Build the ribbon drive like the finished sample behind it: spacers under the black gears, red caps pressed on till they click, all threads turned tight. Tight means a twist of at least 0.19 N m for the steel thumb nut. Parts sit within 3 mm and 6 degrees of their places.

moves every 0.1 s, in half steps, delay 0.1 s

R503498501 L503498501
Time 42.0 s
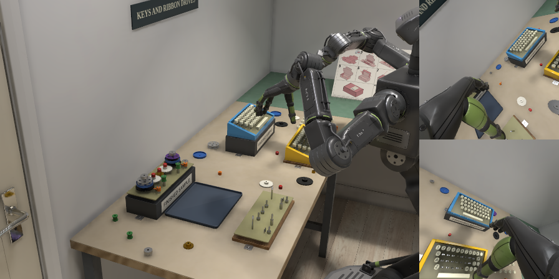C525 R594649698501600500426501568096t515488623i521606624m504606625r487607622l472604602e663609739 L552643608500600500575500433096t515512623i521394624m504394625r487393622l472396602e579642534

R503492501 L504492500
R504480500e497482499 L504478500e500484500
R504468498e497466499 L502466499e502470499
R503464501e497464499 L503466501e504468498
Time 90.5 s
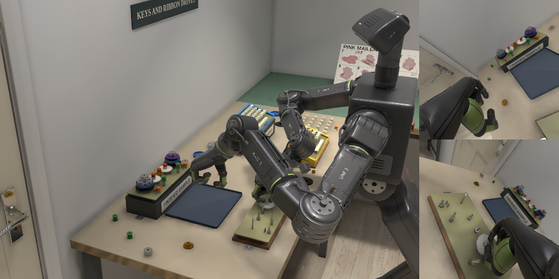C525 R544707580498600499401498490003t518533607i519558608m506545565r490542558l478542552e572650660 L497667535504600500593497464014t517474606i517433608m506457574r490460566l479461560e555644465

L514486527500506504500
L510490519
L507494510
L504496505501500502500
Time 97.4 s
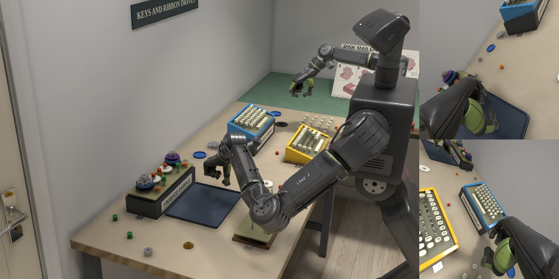C525 R597674742500600500401500489010t517529606i517565608m506543574r490540566l479539559e678626700 L507706611500600500552500415015t517475606i517432608m506457574r490460566l479461560e538678519

B496496500
B488488500
B478477500
B469468500
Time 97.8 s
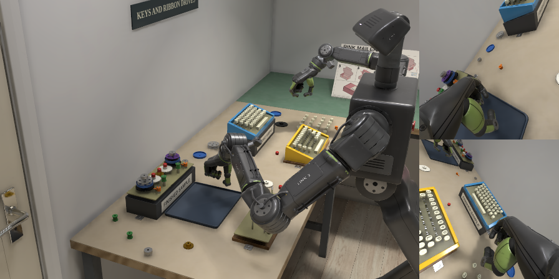C525 R598673742500600500401500488010t517529606i517565608m506543574r490540566l479539559e681626701 L509707611500600500553500415015t517475606i517432608m506457574r490460566l479461560e541678520

R512500503 B462461501
B460458501
B460459500
B464463500
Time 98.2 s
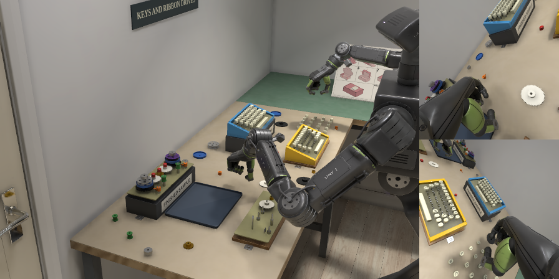C525 R620673751499600500401499489010t517529606i517565608m506543574r490540566l479539559e701626709 L531706620500600500553500415015t517475606i517432608m506457574r490460566l479461560e561678528

B470469500
B479478500
L494502496 B489489500
hold
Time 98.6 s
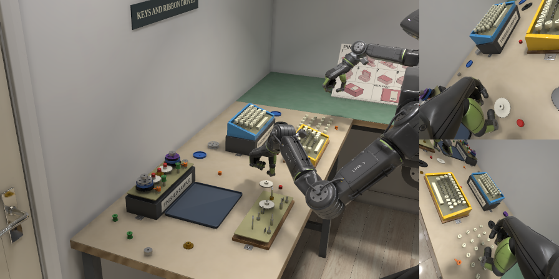C525 R638674759499600500401499489010t517529606i517565608m506543574r490540566l479539559e719626717 L549706627499600500553500415015t517475606i517432608m506457574r490460566l479461560e579678535

hold
hold
hold
hold
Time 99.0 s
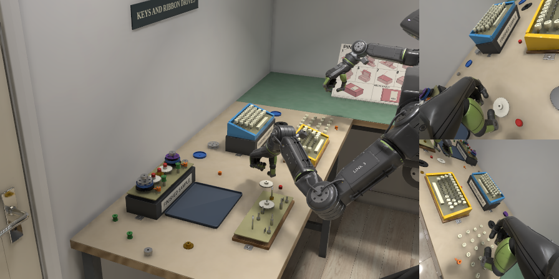C525 R637673758500600500401500488010t517529606i517565608m506543574r490540566l479539559e719626717 L548707627500600500553500415015t517475606i517432608m506457574r490460566l479461560e580678535

hold
hold
hold
R498496496 L498500496
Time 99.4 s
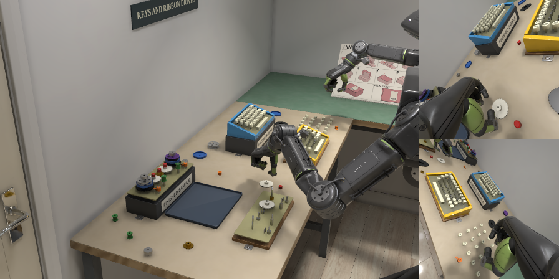C525 R639674759500600499401500489010t517529606i517565608m506543574r490540566l479539559e719626717 L549706628500600500553500415015t517475606i517432608m506457574r490460566l479461560e580678536

L500508500
L501516502
L501518502
L499514498
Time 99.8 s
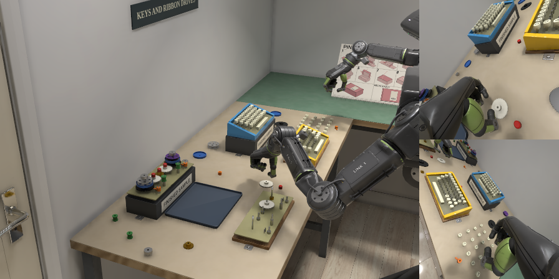C525 R638674759500600500401500488010t517529606i517565608m506543574r490540566l479539559e719626717 L548708628500600500553500415015t517475606i517432608m506457574r490460566l479461560e580678536

L499510498
L499506498502500499500
hold
hold
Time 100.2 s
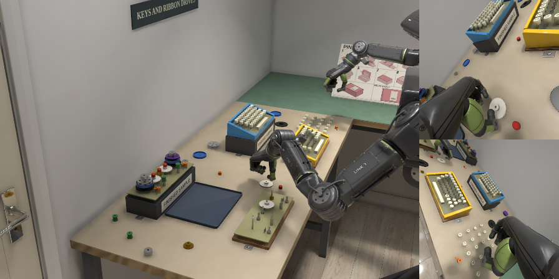C525 R638674759500600500401500488010t517529606i517565608m506543574r490540566l479539559e719626717 L548711628500600500552500415015t517475606i517432608m506457574r490460566l479461560e581679536

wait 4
L505504496
L506512493
L504522494
L501528497
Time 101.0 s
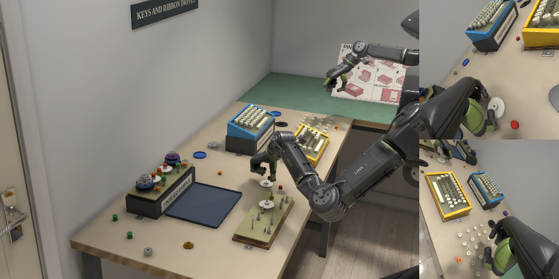C525 R638674759500600500401500488010t517529606i517565608m506543574r490540566l479539559e719626717 L549712628500600500553500415015t517475606i517432608m506457574r490460566l479461560e582680535

L502526499
L502518499
L501510497
L500506496
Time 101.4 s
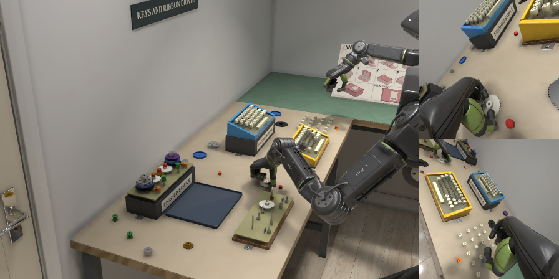C525 R638674759500600500401500488010t517529606i517565608m506543574r490540566l479539559e719626717 L549718628500600500552500415015t517475606i517432607m506457574r490460566l479461560e584681535

L500506496498500501500
hold
hold
Li499499502
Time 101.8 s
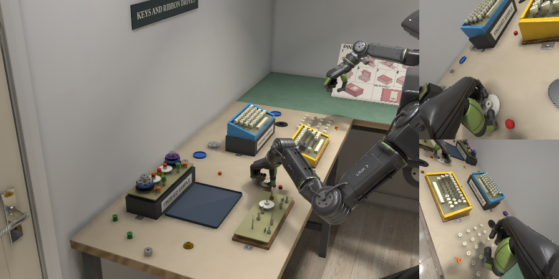C525 R638674759500600500401500489010t517529606i517565608m506543574r490540566l479539559e719626717 L549718628500600500552500415015t517475606i517432607m506457574r490460566l479461560e584682535

hold
Lt500500501
Li499498502
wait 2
L500500496
L500494496i499497502
L500492496
L501490497
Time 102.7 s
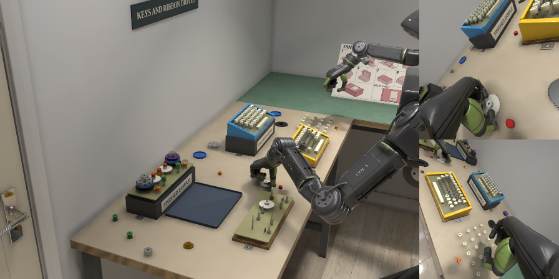C525 R638674759500600500401500488010t517529606i517565608m506543574r490540566l479539559e719626717 L549717628500600500552500415016t517475607i517430609m506457574r490460566l479461560e584681535

Li500501500
Li500502499
hold
Lt500500499i500501499
hold
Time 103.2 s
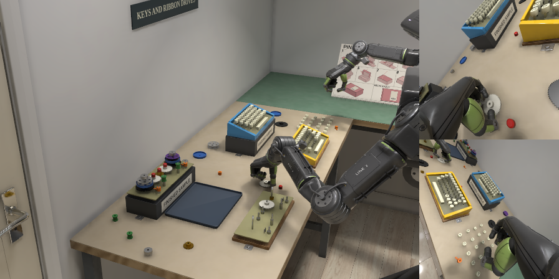C525 R638674759500600500401500488010t517529606i517565608m506543574r490540566l479539559e719626717 L549717628500600500552500415016t517475606i517431608m506457574r490460566l479461560e583681535

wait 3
L499498498t501495500i501505500
L497498499
Lt500496500i500505500
Lt500498500i501505500
Li501505500
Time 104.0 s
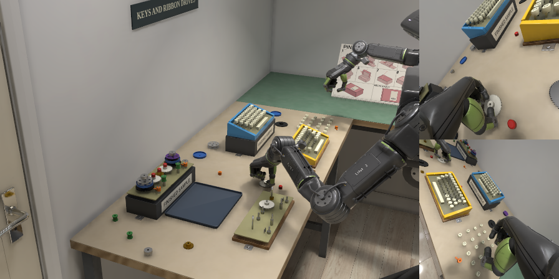C525 R638674759500600500401500488010t517529606i517565608m506543574r490540566l479539559e719626717 L549717628500600500552500415009t518470606i518436608m506457574r490460566l479461560e583681535

Lt500498500i501505500
Lt500497500i500505500
Lt500496500i500505500
Li500505500
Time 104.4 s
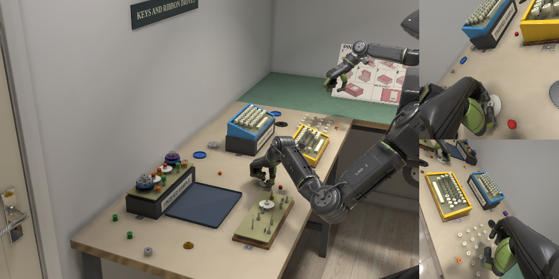C525 R638674759500600500401500488010t517529606i517565608m506543574r490540566l479539559e719626717 L549717628500600500552500415003t518468606i518442608m506457574r490460566l479461560e583681535

L501498497t500499499i500502498r500500499l500500499
Lt501497498i501504497m500500497r500500497l500500497
Ll501500497
Lt500495498i501505498m500500497r500500497
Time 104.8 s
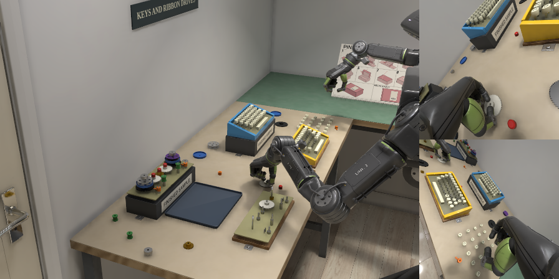C525 R638674759500600500401500488010t517529606i517565608m506543574r490540566l479539559e719626717 L549716628500600500552500415003t518468607i518443608m506457573r490460564l478461558e583681535

L501490497m500500497r500500497l501499498
L500480496
L498468486m500500497r500500497l500500498
L497460473m500500497r500500497l500500498
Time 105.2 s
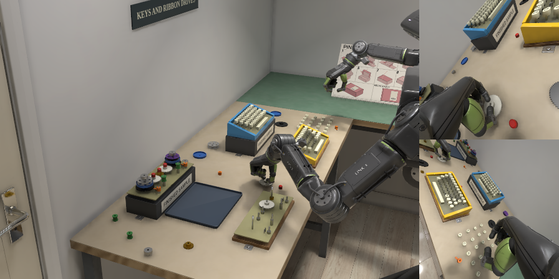C525 R638674759500600500401500488010t517529606i517565608m506543574r490540566l479539559e719626717 L548714627500600500553500415003t517467607i518443609m506457569r490460561l479460555e583680535

L493452457
L490446446m500500497r500499498l500499498
L488440431
L486436421
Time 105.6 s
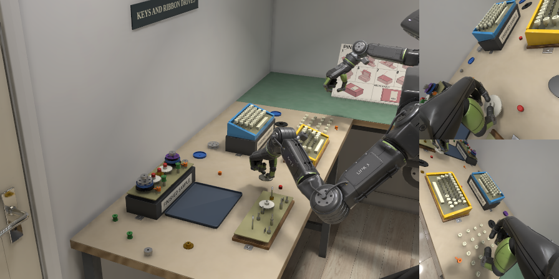C525 R638674759500600500401500488010t517529606i517565608m506543574r490540566l479539559e719626717 L546703618500600500553500415003t517467607i518443609m506457566r490459558l479459553e581676528

L484436418m500499499r500499499
L483440414
L481450410
L482466408
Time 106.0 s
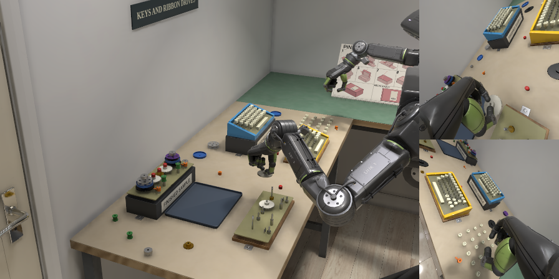C525 R638674759500600500401500489010t517529606i517565608m506543574r490540566l479539559e719626717 L543691600499600500553500415003t517467607i518443609m506456564r490458558l478459553e581669514

L481490404
L479510400
L479520400502500499500
L480522402
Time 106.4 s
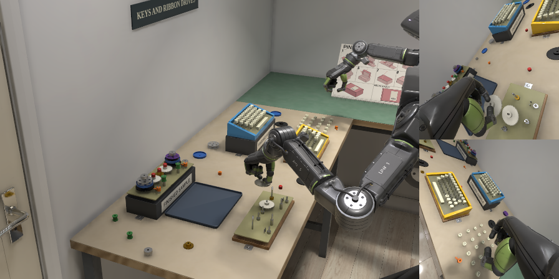C525 R638674759500600500401500488010t517529606i517565608m506543574r490540566l479539559e719626717 L538690579500600500553500415003t517467607i518443609m506456564r490458557l478459553e587661498

L483524414
L485526430
L490528456
L494526476
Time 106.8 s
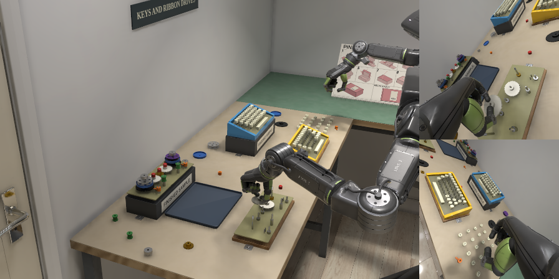C525 R638674759500600500401500488010t517529606i517565608m506543574r490540566l479539559e719626717 L535696562500600500553500415003t517467607i518443609m506456564r490458557l478459553e596653485

L498518490
L501510497
hold
hold
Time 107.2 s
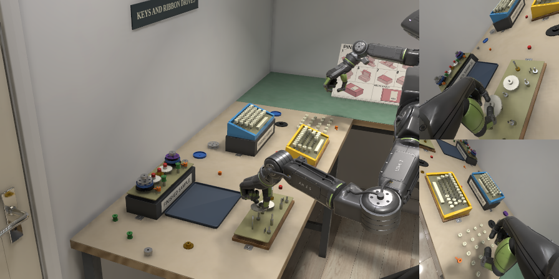C525 R638674759500600500401500488010t517529606i517565608m506543574r490540566l479539559e719626717 L535699560500600500552500415003t517467607i518443609m506456564r490458557l478459553e597653484

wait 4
L501508497
L501518497
L501518497
L502510499
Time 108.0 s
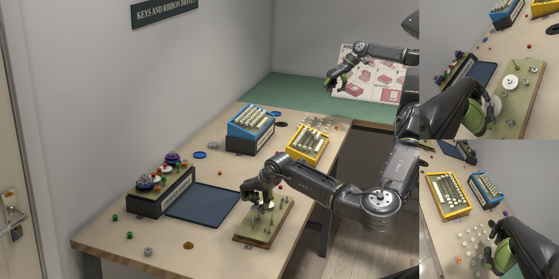C525 R638674759500600500401500488010t517529606i517565608m506543574r490540566l479539559e719626717 L535701560500600500553500415003t517467607i518443609m506456564r490458557l478459553e598654484

L502506499
L502506499
L499506498
L499504498
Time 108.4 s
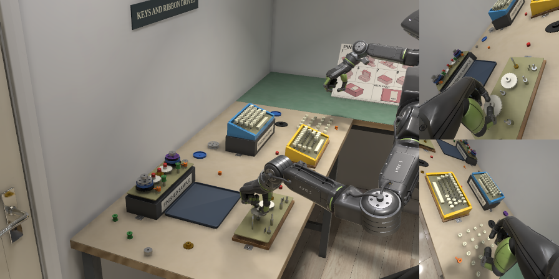C525 R638674759500600500401500488010t517529606i517565608m506543574r490540566l479539559e719626717 L535703560500600500553500415003t517467607i518443609m506456564r490458557l478459553e598654485

L500502500
L502504499
hold
hold
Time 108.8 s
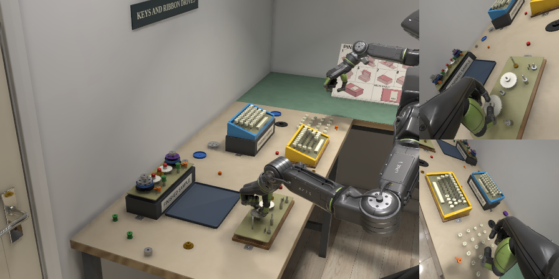C525 R638674759500600500401500488010t517529606i517565608m506543574r490540566l479539559e719626717 L535704560500600500553500415003t517467607i518443609m506456564r490458557l478459553e598655485

hold
L499506498
L499514498
L501514497
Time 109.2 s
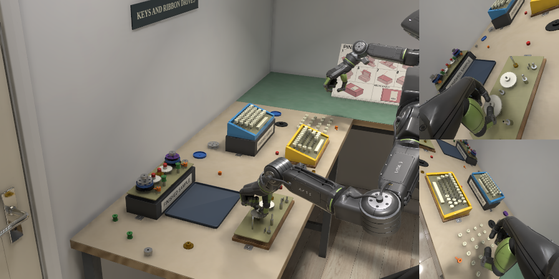C525 R638674759500600500401500488010t517529606i517565608m506543574r490540566l479539559e719626717 L535705560500600500553500415003t517467607i518443609m506456564r490458557l478459553e598655485

L501510497
L499506498
L499504498
hold
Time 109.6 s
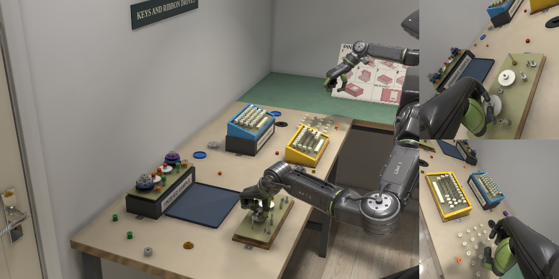C525 R638674759500600500401500488010t517529606i517565608m506543574r490540566l479539559e719626717 L535708560500600500552500415003t517467607i518443609m506456564r490458557l478459553e598656485

L501500497
hold
hold
Lt500496497i500504498
Lt500499499i500501499
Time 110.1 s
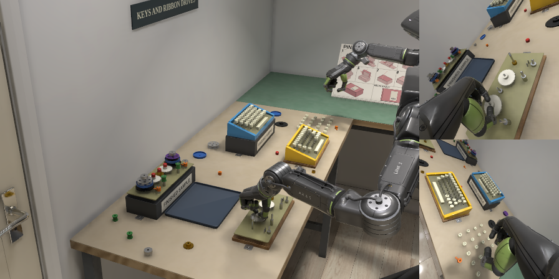C525 R638674759500600500401500488010t517529606i517565608m506543574r490540566l479539559e719626717 L535708560500600500552500415003t517467607i518443609m506456564r490458557l478459553e598656485

Lt500501500i500499500
Lt500504500i500497500
Lt500506501i500495500
Lt500503500i499493500m500501504r500500503l500501502
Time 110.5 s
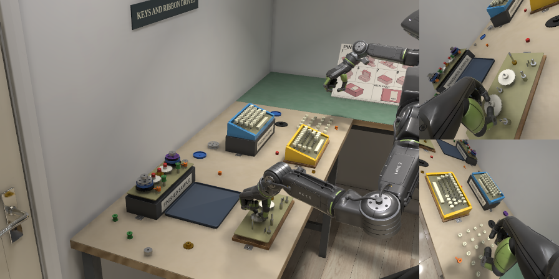C525 R638674759500600500401500488010t517529606i517565608m506543574r490540566l479539559e719626717 L535708560500600500553500415006t517469607i518441609m506456564r490458557l478459553e598656485

Li499495499m500500506r500501504
Lt500499499m500500506r500501503l500501505
L500496500m500500506r500500502
L502484499r500500502l501501504
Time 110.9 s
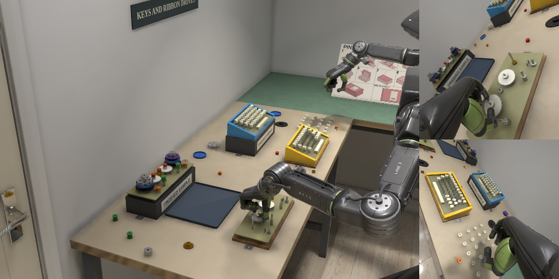C525 R638674759500600500401500488010t517529606i517565608m506543574r490540566l479539559e719626717 L535708560500600500553500415011t517471607i517435608m506456570r490459561l478460556e598656485

L503468503i500501500
L513452516500498500500m500500501r500500502
L528444534500496500500m500500501r500500502l500500501
L543452555500494500500
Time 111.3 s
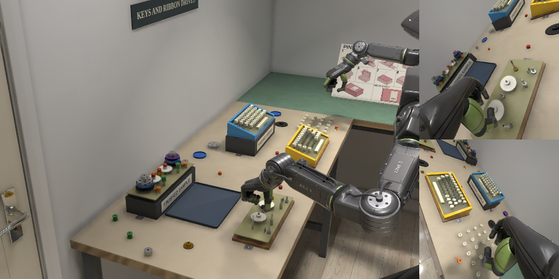C525 R638674759500600500401500488010t517529606i517565608m506543574r490540566l479539559e719626717 L537700563500600500553500415010t517471606i517435608m506457574r491459563l479461559e598654485

L556464574500492500500r499500502
L559472583500490500500
L560476585500490500500
L562488584499490498500
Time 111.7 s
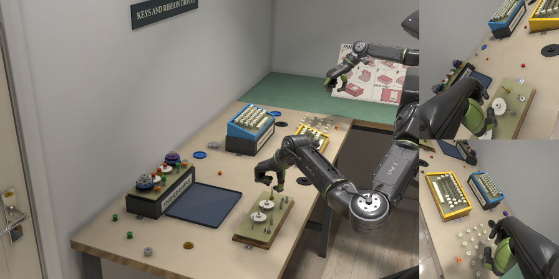C525 R638674759500600500401500488010t517529606i517565608m506543574r490540566l479539559e719626717 L548693579499600500559500419010t517471606i518435608m506457574r490459565l479461560e593659490

L562502584499490498500
R501498497 L563514586500490500500
L560520585501490502500
L560522585500490500500
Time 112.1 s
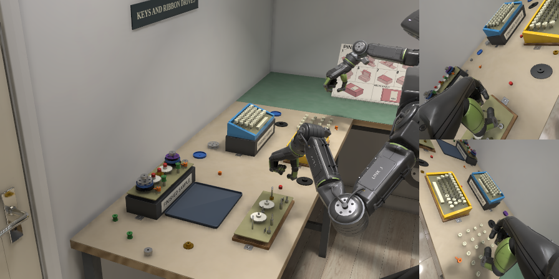C525 R638674759500600500401500488010t517529606i517565608m506543574r490540566l479539559e719626717 L561694599500600500565500424010t517471606i518435608m506457574r490459566l479461560e587671507

L562524584500490500500
L562526584500490500500
L562526584500492500500
L559528583500492500500
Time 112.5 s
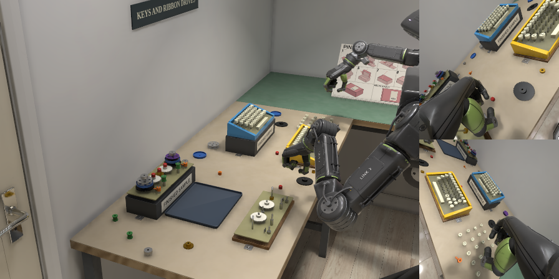C525 R638674759500600500401500488010t517529606i517565608m506543574r490540566l479539559e719626717 L575699618500600500570500429010t517471606i518435608m506457574r490459566l479461560e586682528

L562530584501490502500
L561530583501490502500
L558532580500490500500e531518589
L551532569500492500500e530512574
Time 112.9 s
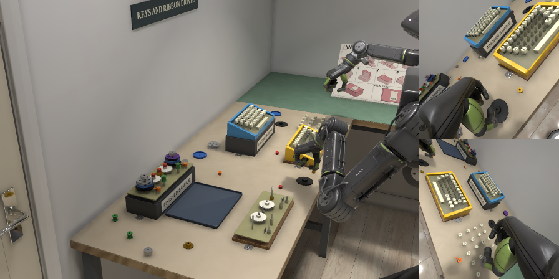C525 R638674759500600500401500488010t517529606i517565608m506543574r490540566l479539559e719626717 L588706637500600500575500434010t517471606i518435608m506457574r490459566l479461560e592689549

L541528556501494502500e529510557
L529526538500496500500e525508537
L518524521502498499500e517506519
L508516508
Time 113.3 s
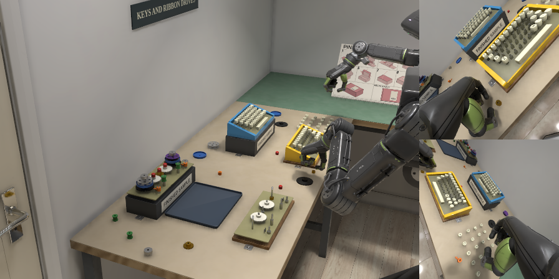C525 R638674759500600500401500488010t517529606i517565608m506543574r490540566l479539559e719626717 L596712648500600499578500438010t517471606i518435608m506457574r490459566l479461560e597692562

L502510499
L501504497500500500500
hold
hold
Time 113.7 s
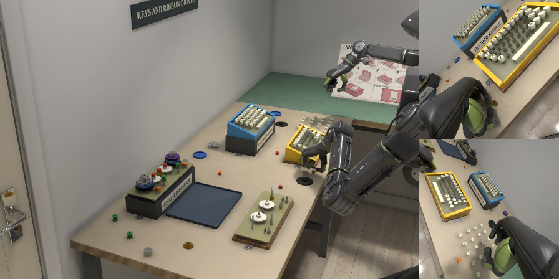C525 R638674759500600500401500488010t517529606i517565608m506543574r490540566l479539559e719626717 L596714649500600500578500438010t517471606i518435608m506457574r490459566l479461560e599692562

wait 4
L502500504t500503500i500497500
L503504507
L502506506
L503508501
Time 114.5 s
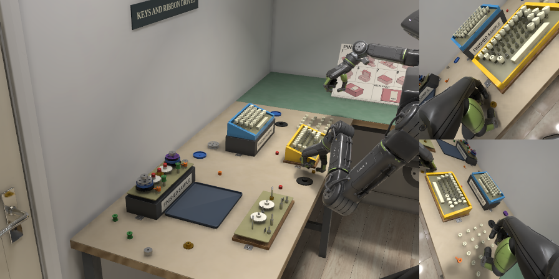C525 R638674759500600500401500488010t517529606i517565608m506543574r490540566l479539559e719626717 L597715650500600500578500438013t517473606i518433608m506457574r490459566l479461560e599692563

L502506499
L501504497
hold
hold
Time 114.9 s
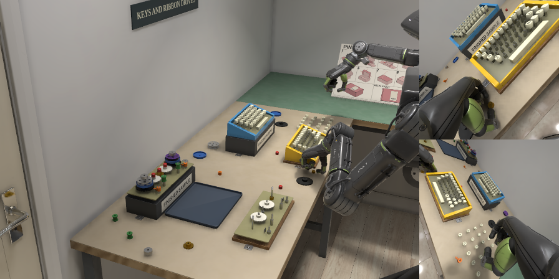C525 R638674759500600500401500488010t517529606i517565608m506543574r490540566l479539559e719626717 L597717651500600500578500438014t518474606i517432608m506457574r490459566l479461560e600693563

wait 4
Lt500495500i500505500
hold
L499496498i500505500
Lt500498500i501505500
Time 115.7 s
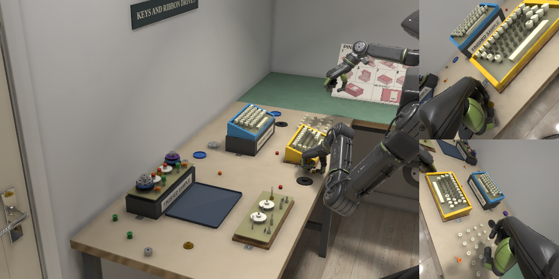C525 R638674759500600500401500488010t517529606i517565608m506543574r490540566l479539559e719626717 L597717650500600500578500438008t518470606i518436608m506457574r490459566l479461560e600693563

Li501505500
Lt500503500i501505500
Lt500504500i501505500
Li500505500
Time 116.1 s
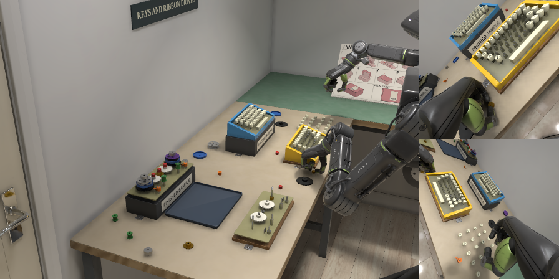C525 R638674759500600500401500488010t517529606i517565608m506543574r490540566l479539559e719626717 L597716651500600500578500438005t517470606i519442608m506457574r490459566l479461560e599693563

Li500505500
Lt500499500i500501500
Lt500496499i500502498m500500499r500500499l500500499
Lt500496500i500503500m499500500r500500501l501500500
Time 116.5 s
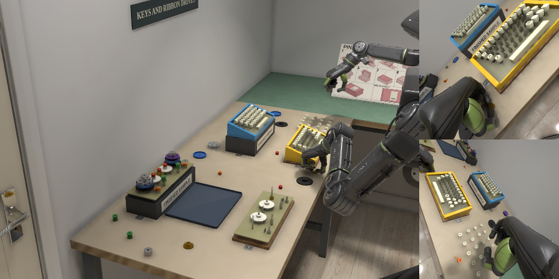C525 R638674759500600500401500488010t517529606i517565608m506543574r490540566l479539559e719626717 L597716651500600500578500438005t517471606i519446608m506457574r490459566l479461560e599693563

Lt500495500i500503500
Lt500499499i500502499
Lt500497498i501504497m500500497r500500497l500500498
hold
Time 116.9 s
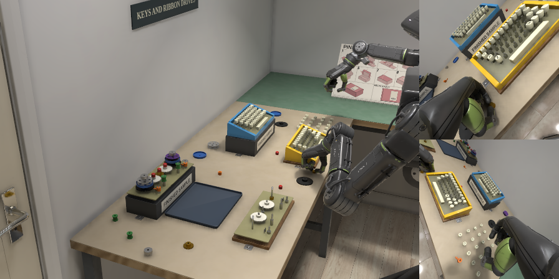C525 R638674759500600500401500488010t517529606i517565608m506543574r490540566l479539559e719626717 L597716651500600500578500438002t518469607i519446609m506457574r490459566l479461560e599693563

Lt500496498i501506497m501500497l501500497
Lm500500497r500500497l501499497
hold
Lm500500497r500500497l500500498
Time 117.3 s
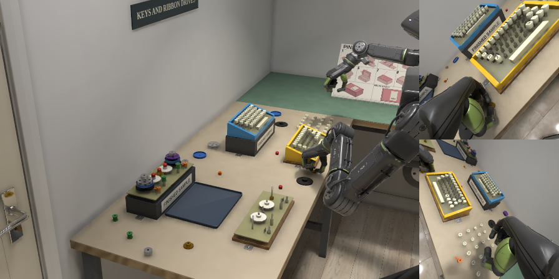C525 R638674759500600500401500488010t517529606i517565608m506543574r490540566l479539559e719626717 L597716651500600500578500438002t518468608i519446609m506456570r490460562l479461556e599693563

Lm500500497r500499497l500500498
Le486490502
Lm500500497r500499498l500499498e460472504
L499500498500498500500e444458506
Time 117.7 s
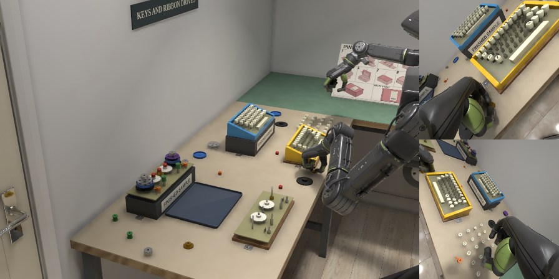C525 R638674759500600500401500488010t517529606i517565608m506543574r490540566l479539559e719626717 L597716651500600500578500438002t518468608i519445609m506456566r490459559l479460554e598692563

Le439450509
Le442446512
L498500496m500499500r500499499l500499499e447442514
Le452440516
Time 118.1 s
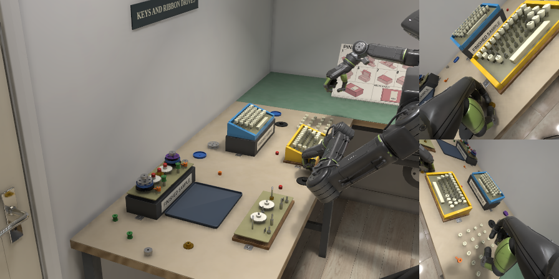C525 R638674759500600500401500488010t517529606i517565608m506543574r490540566l479539559e719626717 L597716651500600500578500438002t518468608i519445609m506456565r490459558l478460553e586682565

Le456438519
L498498496e465444519
Le481466512
L499500498
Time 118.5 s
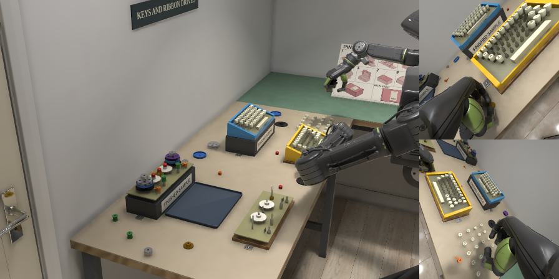C525 R638674759500600500401500488010t517529606i517565608m506543574r490540566l479539559e719626717 L597716650500600500578500438002t518468608i519445609m506456565r490458557l478459552e576669568

hold
hold
hold
L501490497
L500480496
